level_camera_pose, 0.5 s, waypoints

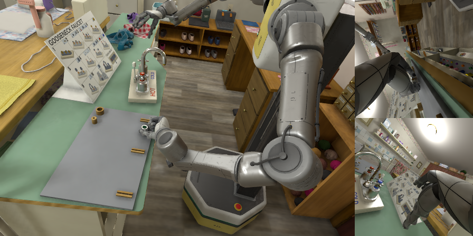R -129 448 1212, -40 79 -47, -52 -62 -60, 104, tips 9 -10 133, 25 112 135, 6 113 135, -11 113 131. L -54 618 627, -77 47 43, -48 0 -88, 9, tips 15 -31 134, 17 -67 135, 7 -47 72, -11 -44 63. Base. Camera 1479, 8 66 75, 99 -12 0
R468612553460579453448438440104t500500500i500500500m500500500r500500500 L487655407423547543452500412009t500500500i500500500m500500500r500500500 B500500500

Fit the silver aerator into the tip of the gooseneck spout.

L489643417425547547447500415000t501483495i502515495m500499496r499498497
